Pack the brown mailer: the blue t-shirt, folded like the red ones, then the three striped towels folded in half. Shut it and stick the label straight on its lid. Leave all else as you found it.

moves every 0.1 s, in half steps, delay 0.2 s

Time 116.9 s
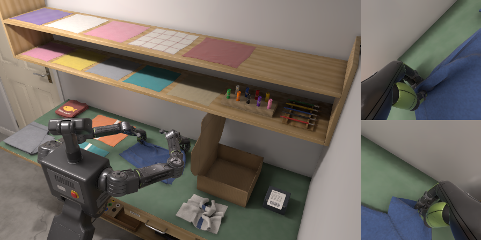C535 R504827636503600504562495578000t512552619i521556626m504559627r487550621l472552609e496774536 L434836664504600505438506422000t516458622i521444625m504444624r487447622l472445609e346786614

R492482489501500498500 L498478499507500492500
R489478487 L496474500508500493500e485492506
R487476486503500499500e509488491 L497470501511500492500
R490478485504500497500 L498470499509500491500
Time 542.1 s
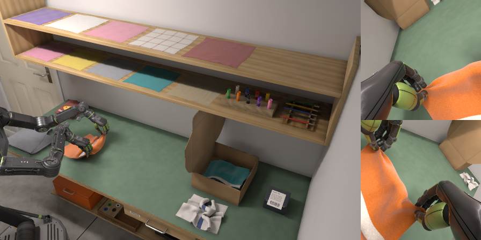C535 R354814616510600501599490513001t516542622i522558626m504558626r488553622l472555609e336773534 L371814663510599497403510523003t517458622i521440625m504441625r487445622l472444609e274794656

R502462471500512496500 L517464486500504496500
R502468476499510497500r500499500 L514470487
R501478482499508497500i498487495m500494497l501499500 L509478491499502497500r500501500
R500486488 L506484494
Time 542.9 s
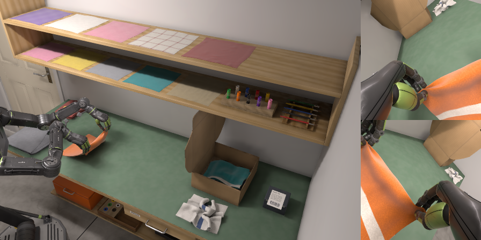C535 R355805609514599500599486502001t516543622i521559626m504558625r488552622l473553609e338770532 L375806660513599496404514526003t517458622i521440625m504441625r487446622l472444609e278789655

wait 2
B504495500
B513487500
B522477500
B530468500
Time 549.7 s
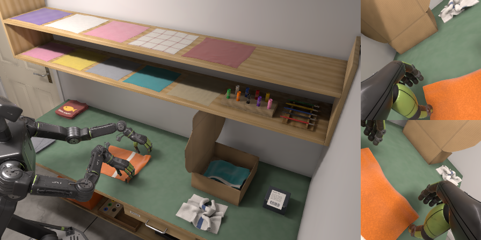C535 R423820576517599500598483498059t515510624i521584625m504584625r488584622l472587609e388775499 L443821626520598496405521523058t515490624i521416625m504417625r487416622l472414609e337787619

R467476530499494506500 L459472507501490507500
R458478538499494506500 L449474513501490507500
R447482546500494504500e492490544 L436480517502492508500
R439484553502492505500 L426482518502492508500
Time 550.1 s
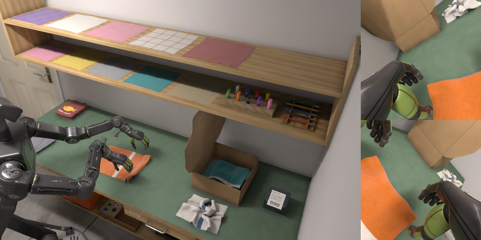C535 R417815581514599500599486502060t515509624i521584625m504584625r488585622l473587609e388773503 L436815627516599497403516516060t515490624i521415625m504416625r487415622l472414609e332791623

R439490553500494504500 L426488518501492507500
R443494549500496504500 L434492516501494507500
R458496534501496503500e486494538 L451496510501496507500
R473496519e495486522 L468498505
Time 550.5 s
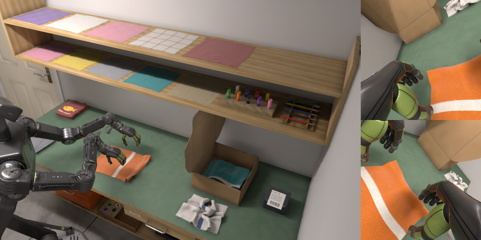C535 R405812593510599500599490507060t515509624i521584625m504584625r488585622l473587609e384772514 L421812631511599499401511510060t515490624i521415625m504416625r487415622l472414609e322797628

R487496507 L486498501499498502500
R496498500
hold
hold
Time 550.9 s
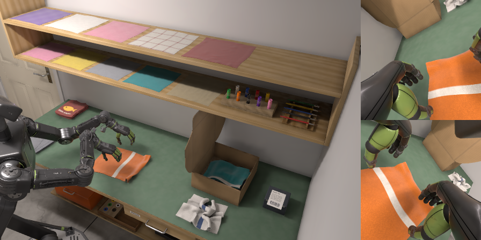C535 R399812597509600501599491508060t515509624i521584625m504584625r488585622l473587609e383770517 L415812633509600499401509508060t515490624i521415625m504416625r487415622l472414609e319798629

R499504497499500502500 L500502496
R501512498501502503500m500499500r500499500l500499500e501496503 L500512496502502501500i500501500r500501500
R503526499501506503500e501490507 L502526492501502503500
R505536498500510504500t500502500i500499500l500499500e499490511 L505538491500502504500t500498500l500501500
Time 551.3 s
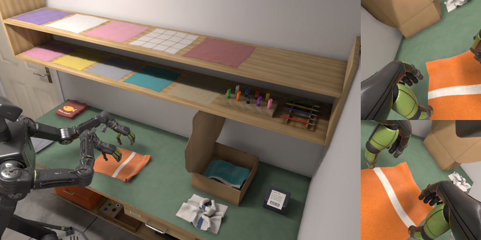C535 R400813597508600500599492508060t515509624i521584625m504584625r488585622l473587609e383770517 L415813632509600499401509508060t515490624i521415625m504416625r487415622l472414609e319799629

R504546500500510504500t500501500r500499500l500499500e491506511 L508550490502502505500t500499500i500501500m500501500
R505552498500512504500t500502500e486520513 L509556489502502505500m501500500r500501500
R503552499502510505500t500501500i500499500m500499500 L509552489502504505500t501495500i500504500m501501500
R504542500502508505500 L506544490t500499500i500501500m500501500
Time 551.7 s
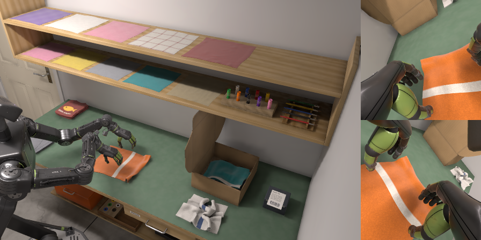C535 R401822597505600500600495501058t515510624i521583625m504584625r488584622l473586609e382771520 L416822631505600500401505510058t515489624i521416625m504416625r487416622l472415609e320800627

R504530497501506503500 L504528493501502503500
R501516498499504502500 L500518496t500502500
R499506497500502500500
hold
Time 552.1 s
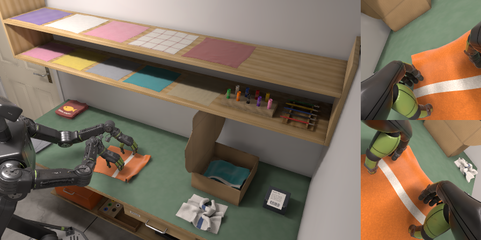C535 R402831598502600500600498496057t515511624i521583625m504583625r488584622l473585609e380775521 L418831630502600500401502512055t515488624i521418625m504417625r487417622l472415609e320801625

L499498497
L499498497
hold
R499502497 L499500497
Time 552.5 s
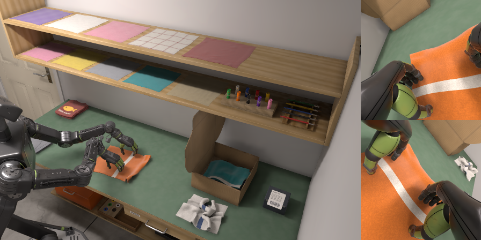C535 R402831598502600500600498495057t515511624i521583625m504583625r488584622l473585609e379775521 L418832630502600500401502512056t515489624i521418625m504417625r487417622l472415609e320801625

R499506497 L499506497
R499512497 L499512497
R499516497 L500516496
R499516497 L500514496
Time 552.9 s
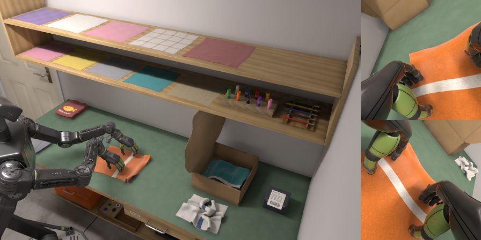C535 R402833598502600500600498495057t515511624i521583625m504583625r488584622l473585609e379776521 L418834630502600500401502512056t515489624i521418625m504417625r487417622l472415609e320801625

R499510497 L499510497
R499504497
Rr500495500l500496500 Lr500504500l500504500
Rt500508500i500495500m500498500r500493500l500494500 Lt501492499i500504500m500502500r500506500l500506500
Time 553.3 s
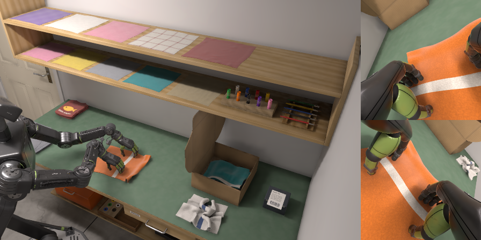C535 R402835598502600500600498495056t515511624i521583625m504583625r488584622l473585609e378777521 L418836630502600500401502512056t515489624i521418625m504417625r487417622l472415609e320802624

Rt501516499i500491500m500496500 Lt501484499i500508500m500504500
Rt501522497i500489499m500494499 Lt502478497i500511499m500506499
Rt502522497i500490499m500493499r500498500l500498500 Lt501478497i500510499m500506499r500503500l500503500
Rt502519496i500491499m500492499r500495500l500495500 Lt501481496i500509499m500507499r500505500l500505500
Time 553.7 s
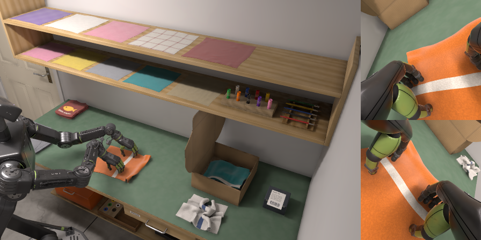C535 R402835598502600500600498495045t515519624i521576625m504581625r488577622l473579609e378777521 L418836630502600500401502512044t515481624i521424625m504420625r487422622l472420609e320801624

R500502496t501512497i500491499m500491499r500494500l500493500 L499500497499500497500t501487497i500508499m500508499r500507500l501507500
Rt501509498i500491499m500491499r500493500l500493500 Lt501491498i500508499m500508500r500507500l501507500
R495500497498500499500t500506499i499491499m500492499r500494500l500494500 L497498498t501494499i500507499m500507500r500506500l500506500
Rt500505499i499492499m500494500r500495500l500495500 Lt500495499i500507499m500506500r500505500l500505500
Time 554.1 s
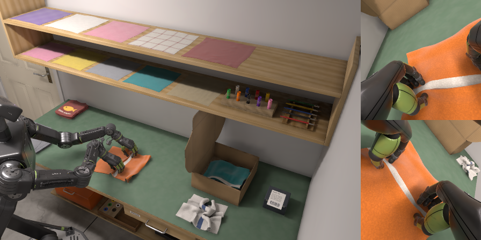C535 R403835598502600500600498495018t517537620i521568624m504572624r488571622l473573609e378777521 L419836630503600500401503512016t516462620i521434624m504428624r487429622l473427609e320802624

R495500497500500500500t500505499i499492499m500495500r500495500l500495500 Lt500495499i500506499m500506499r500505500l500505500
Rt500505499i500493499m500495500r500496500l500495500 Lt500495499i500506499m501505499r500505500l500504500
Rt500505499i500493498m500495499r500496500 Lm501505499r500504500l500504500
R497500496500500500500t500505499i500493498m500495499r500496500l500496500 Lt500494498i499505499r500503500l500503500
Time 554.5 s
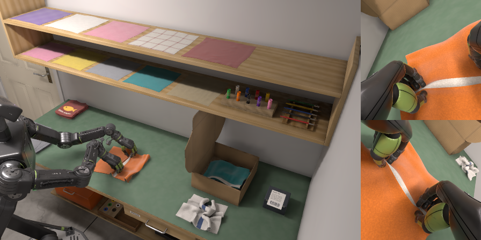C535 R402835598503600500600497495008t517542620i520563624m504566624r488565622l472567610e378777522 L418836630503600499401503512008t517459620i521439623m504434624r487435622l472433609e320802624

Ri500492498m500496499 L498498499501500498500i499506499m500504500r500503500l500503500
Rt500505499r500497500l500497500 Lt500494498
Rm501497500 Lt500493498i500506499r500502500l500502500
Rt500503499i500494499r500498500l500498500 Lt500494498m500503499r500502500l500502500
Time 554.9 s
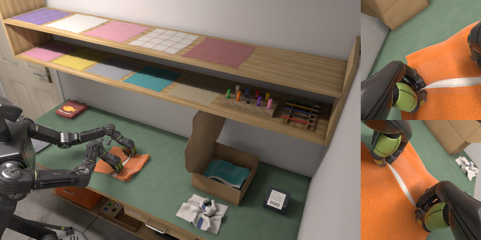C535 R402835597503600500600496495004t517543621i521561624m504562624r488560622l472562609e378777522 L418836630504600500401504512005t516459621i521440624m504438624r487439622l472437609e319802624

Rt499500500i500495499r500498500l500498500 Lt500496499m500502500r500502500l500502500
Lt500497499r500502500l500502500
Rt500504499i500493499m500497500 Lt500492498i500507498m500503500
R497500498t500506498i499492498m500496499r500499500l500499500 Lt500491497i500508498m500503499r500501500
Rt500508497i499491497 Lm500503499r500501500l500501500
Rt500509497i499491497m500495499r500498500l500498500 Lt500490497i499509498m500504499r500502500l500502500
Ri500491497 Lt500490496
Li499510497
Rt500510496i500490497m500495498r500499500l500499500 Lt500489496m500504499r500502500l500502500
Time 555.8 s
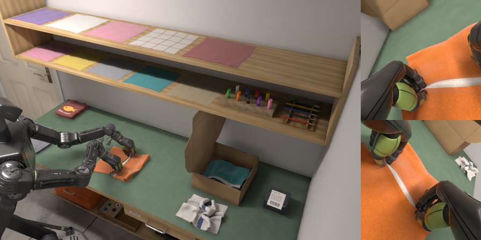C535 R402835597504600500600496495002t517543621i521560625m504560625r488556622l472558609e378777522 L418836630504600500401504512003t517458622i521440625m504441624r487443622l472442609e319802624

Rr500499500 L498500499i500510497
hold
Rm500495498r500499500l500499500 Lt501488495i499511496m500504498r500501499
Lm500505498
Lr500501500
Ri499490496
R497498498500500500500m501495498 L498498499
R497496498 L498494499
R497488498501500498500 L497486498l500501500
R497476498i500490497 L497474498499500497500
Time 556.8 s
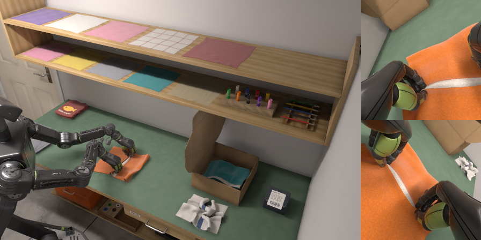C535 R402835597504600499600496495001t517543621i521559625m504559625r488555622l472556609e378777522 L418835630504600500401504512002t516458622i521441625m504442624r487446622l472444609e320802624

R499466497500500496500 L499464497498500495500
R499460497500500496500 L499460497500500496500
R499458497500500496500t500511496i499490497r500499500l500499500e509476505 L499456497500500496500
R499458497500500496500m500497499 L498456499500500496500
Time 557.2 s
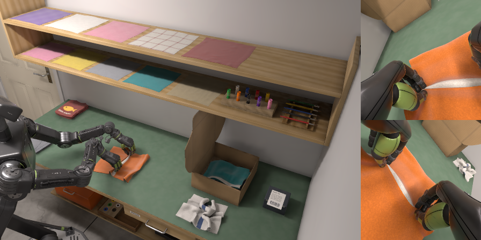C535 R402830598506600500600494495000t517543621i521559625m505557624r488555622l472556609e380775521 L418830630506600499401506512002t516458622i520441625m504442624r487446622l472444609e319802625

R499462497500500496500 L498458499500500496500
R497466498499500497500i500489496m500496499r500499500 L498462499500500496500
R497472498499500497500t501512495l500499500 L497472498499500497500t501488495
R498480499 L497480496
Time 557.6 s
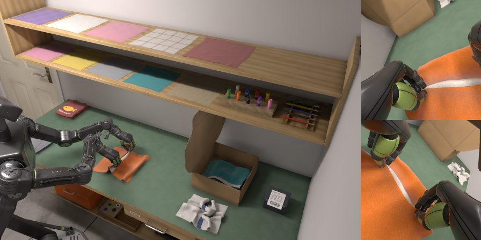C535 R402821598509600500599491495000t516544622i520558625m505557624r488554622l472556609e381770521 L418822630509600499401509512001t516458622i520441625m504442624r487446622l472445609e319800627

R499488497r500499500 L499488497
hold
hold
hold
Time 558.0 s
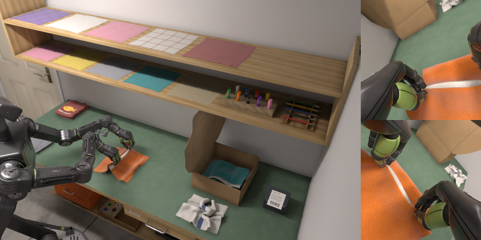C535 R402818598510599500599490495000t517544622i521558625m505556624r488553622l472555609e382769521 L418818630510600499401510512001t516458622i520441625m504442624r487446622l472445609e320800627

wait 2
R499492497 L499492497
R499486497 L499484497
R499474497 L499470497501500498500
R497464496 L498460499
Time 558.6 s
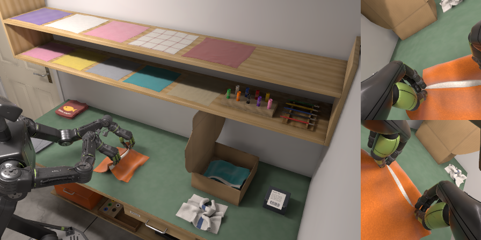C535 R402817598510600500599490495000t517544622i521558625m505556624r488552622l472555609e382769521 L418817630510600499401510512001t516458622i520441625m504442624r487446622l472445609e320799627

R497454496e510464503 L497454498
R499448497e512450502 L497450498
R500448496499496497500e511456501 L497448498499496497500
R501450494498492495500e510468494 L492450498498492495500
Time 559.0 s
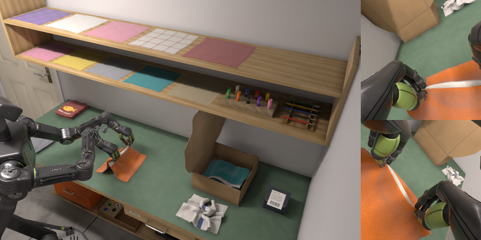C535 R402808597510599500599490495000t517544622i521558625m505556624r488552622l472555609e384762522 L418808630510599499401511512001t516458622i520441625m504442624r487446622l472445609e322796629

R505450491499488493500e512472486 L487450499499486493500
R506450490499484490500 L486450501498482492500
R506452490499482490500 L484452500499482490500
R506454490499484490500 L482454499499482490500
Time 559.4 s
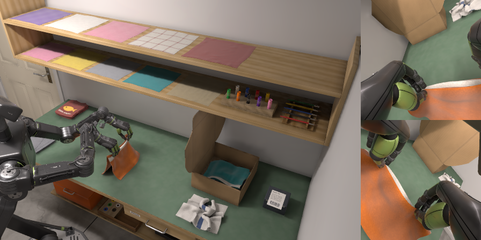C535 R403798596516599500599484504000t517544622i521558625m505556624r488552622l472555609e386755519 L416798630516599499401516503001t516458622i520441625m504442624r487446622l472445609e322796630

R505454491499484490500i499489496 L482454499499482490500
R507454492500482488500 L483454497499482490500
R508456490500482488500 L484456496499482490500
R506458490499482490500 L482458495499482490500
